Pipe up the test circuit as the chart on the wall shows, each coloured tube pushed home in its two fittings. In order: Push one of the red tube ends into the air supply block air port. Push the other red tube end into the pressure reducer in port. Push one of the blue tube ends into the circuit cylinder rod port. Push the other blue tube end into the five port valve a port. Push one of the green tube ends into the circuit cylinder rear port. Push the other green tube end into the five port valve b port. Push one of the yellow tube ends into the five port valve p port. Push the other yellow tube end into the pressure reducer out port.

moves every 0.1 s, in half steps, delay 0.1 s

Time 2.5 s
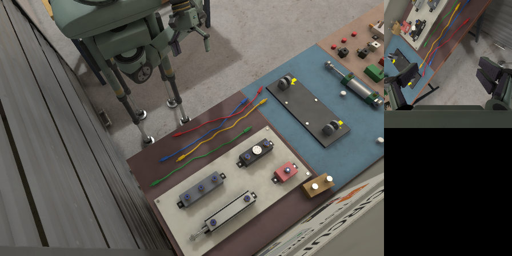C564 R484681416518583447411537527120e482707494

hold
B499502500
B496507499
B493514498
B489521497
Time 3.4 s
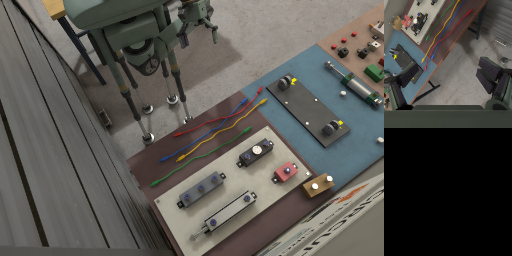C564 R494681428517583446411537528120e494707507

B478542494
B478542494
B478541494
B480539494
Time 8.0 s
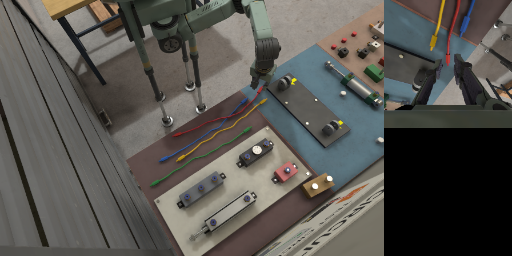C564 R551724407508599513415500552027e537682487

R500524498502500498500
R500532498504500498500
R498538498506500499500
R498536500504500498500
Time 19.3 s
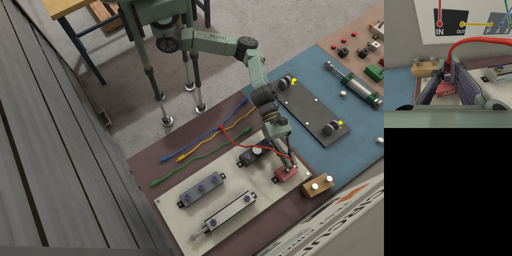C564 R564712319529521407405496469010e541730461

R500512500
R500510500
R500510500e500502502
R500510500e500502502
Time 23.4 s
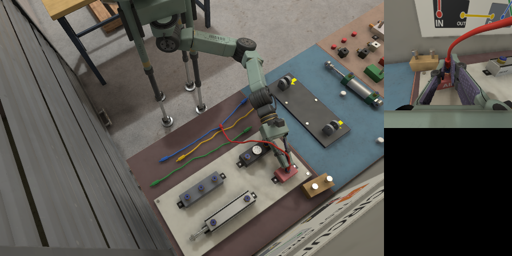C564 R563718321529521407405497470010e541735463

R506562484516500506500
R506564482517500508500
hold
hold
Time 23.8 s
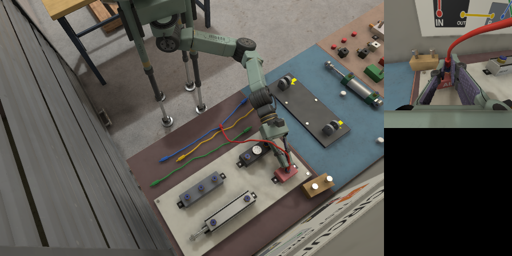C564 R563719321529521407405496470011e541735464

hold
R504560480
hold
hold
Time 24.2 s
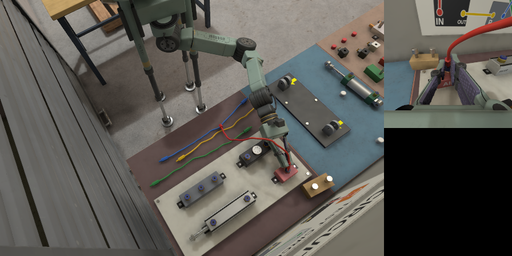C564 R563719322529522407405496470011e541735464

hold
R504548482e501488486
R504550484e501490488
R504554484514500503500e501492488
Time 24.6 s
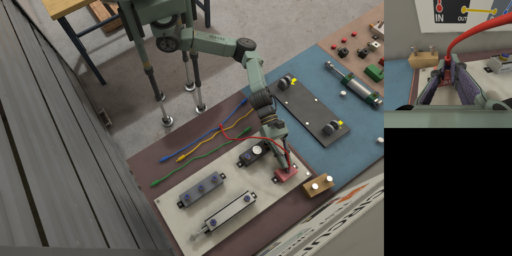C564 R564721321529523407405496470010e541734464

R504556484e501492488
hold
hold
hold
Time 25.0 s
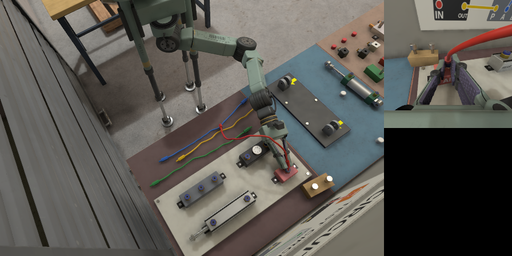C564 R564723321529524407405497470011e541734464

hold
hold
hold
hold
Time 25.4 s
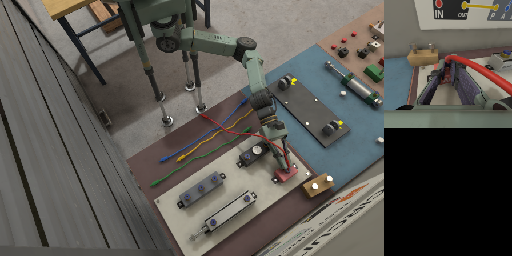C564 R564723321529524407405496470010e541734464

R504530482506498503500
R504520482502498502500
R504512482500500500500
R504504482498500498500
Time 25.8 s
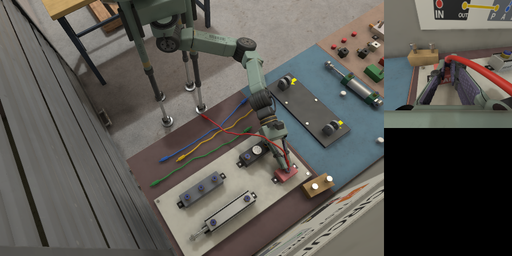C564 R563723321529524407405496469010e541735464

R504500482496500500500
R504498484496500500500
hold
hold
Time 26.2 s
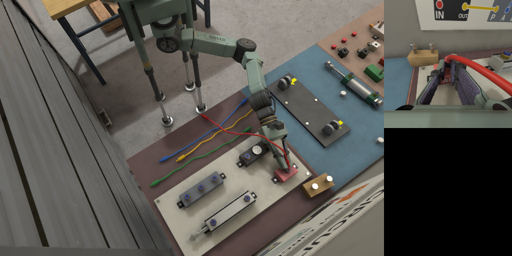C564 R564723321529523407405496469010e541735464

R503498488
R501496494
R498494500
R495492508
R497486512506500501500
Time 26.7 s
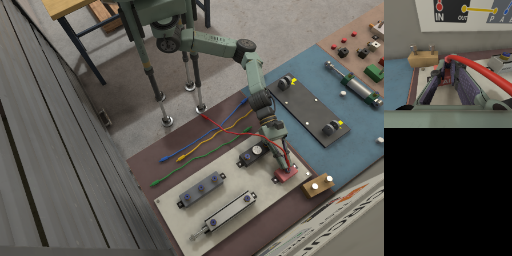C564 R563721321529522407405496469010e540736464

R499482510514502503500
R500484502525502507500
R503488494533502507500e512402477
R503488490537504510500
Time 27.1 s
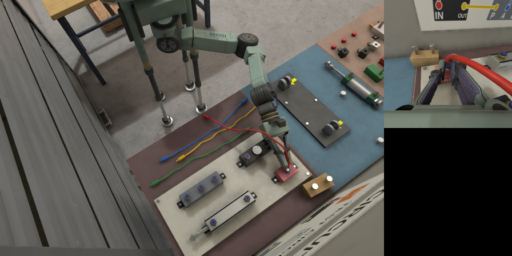C564 R563719322528534410405497470010e542728464

R503486490537504510500
R503486490537502510500
R503488490535502507500
R503488490535502507500
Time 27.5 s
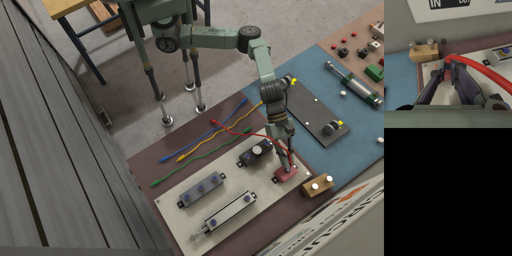C564 R564715320522561424404499472010e541706453

R503486490535502509500
R501486490533502509500
R503488490531502507500
R503492492526502505500
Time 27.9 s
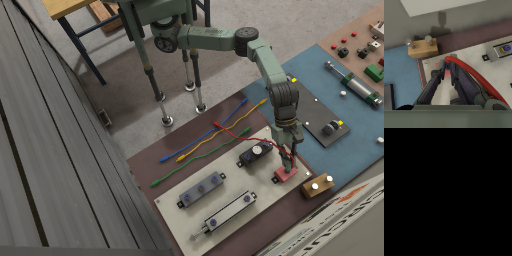C564 R564713318516579441404499474010e535695437

R500494496518502504500
hold
hold
R502500500
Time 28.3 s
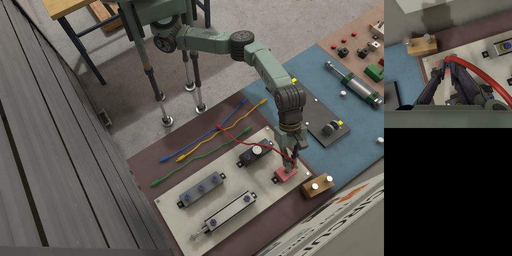C564 R564712317514584447403500475010e531692431

hold
R500500500502500500500
hold
hold
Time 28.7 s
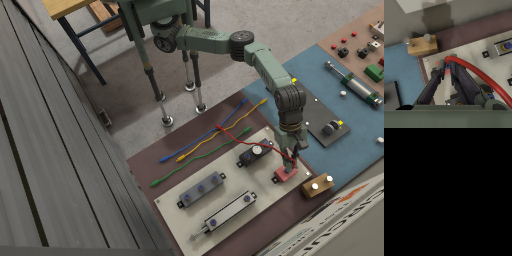C564 R564712317514584448403500475010e531691431

R500502504
R499506506502500500500
R499510508
R497510506502500502500
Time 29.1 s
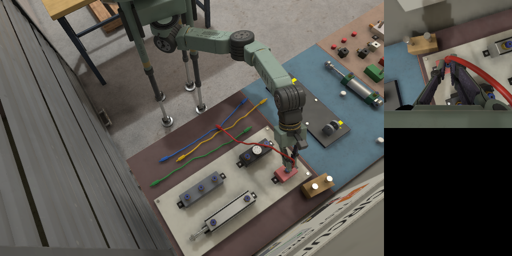C564 R564713318514584448403500474010e532692432

R498510504
R498510502502500500500
R500512502
R500512500
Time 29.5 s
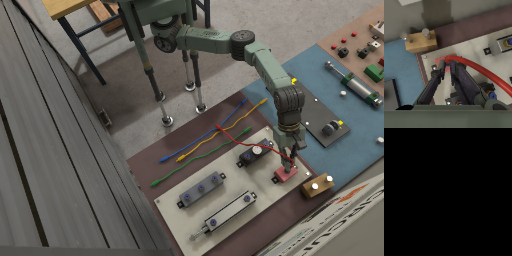C564 R564715319514585449403500474010e532693432

R500510500
R500512500
R500512500
R500512500
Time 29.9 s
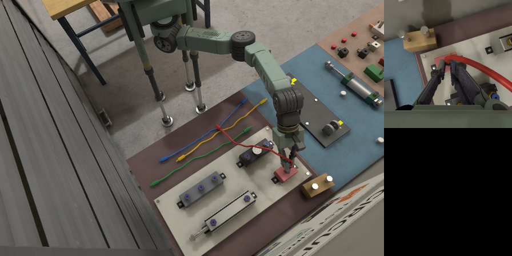C564 R564717319514585449403500474010e533694433

R500510500
R502510500
R502510500
R500510500
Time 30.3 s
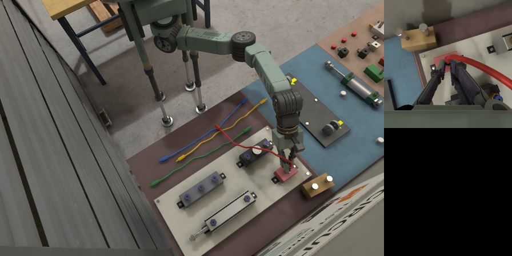C564 R564719319514585449403500474010e533695433

hold
hold
R498510500
R498514500
R498516500
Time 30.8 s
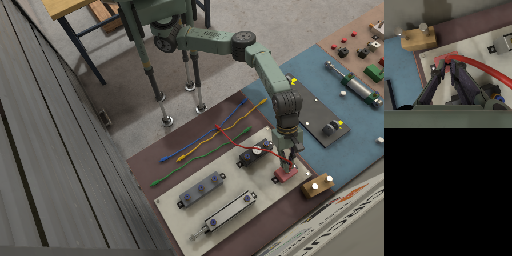C564 R564720319514585448403500474010e534695434

R500518500
hold
hold
R498508500504500502510
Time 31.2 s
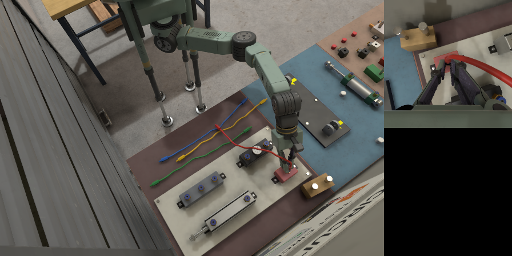C564 R564720319514584448403500474010e534696434

R498502500
R498500500
R498496500500500500500
R500496500494500497500
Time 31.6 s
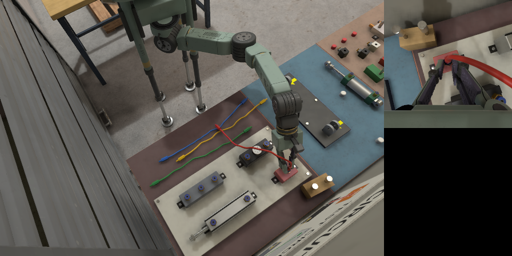C564 R564721319513585449403500474020e534696434

R502498500488500497500
R502496500480500496500
R500496500475500493500
R500494500469500491500
